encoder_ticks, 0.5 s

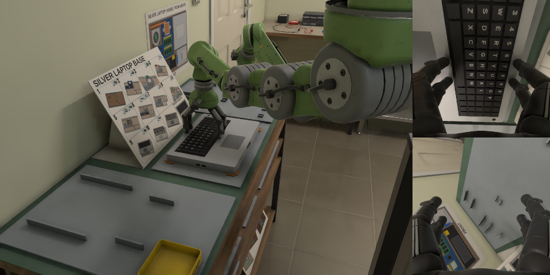R joints 38 -11 66 70 135 98 -12, 481 -608 960, 35 -62 -70, -35 61 -71, 124, tips 18 -70 147, 18 70 147, -18 70 147, -18 -70 147. L joints -47 66 -3 32 141 117 9, 504 -272 853, 0 0 -100, 100 1 0, 99, tips 19 57 146, 18 -58 147, -18 -58 146, -18 57 147. Torso joints 641. Base. Camera 122 709 1392, 31 -82 -47, -94 -35 -1
2486,1922,2795,2850,3578,3163,1910,124,18,-70,147,18,70,147,-18,70,147,-18,-70,147,1508,2799,2014,2415,3652,3380,2151,99,19,57,146,18,-58,147,-18,-58,146,-18,57,147,641,0,0,2048

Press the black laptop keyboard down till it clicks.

2486,1922,2795,2850,3578,3163,1910,124,18,-70,147,18,70,147,-18,70,147,-18,-69,146,1511,2828,1993,2386,3668,3349,2165,99,19,57,146,18,-57,147,-18,-57,147,-18,58,147,641,0,0,2048
